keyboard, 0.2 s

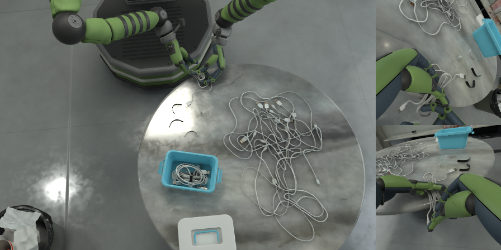R -9 1308 765, 61 79 -5, -9 0 -100, 16, tips 17 18 147, 15 65 144, 6 33 82. L 4 1280 701, -78 41 -47, -63 -47 62, 16, tips 16 -18 147, 15 -65 144, 6 -33 81. Camera 1777, -3 93 36, 100 3 0

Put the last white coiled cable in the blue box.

L> x2 thumb 1 -3 0 index 0 4 0
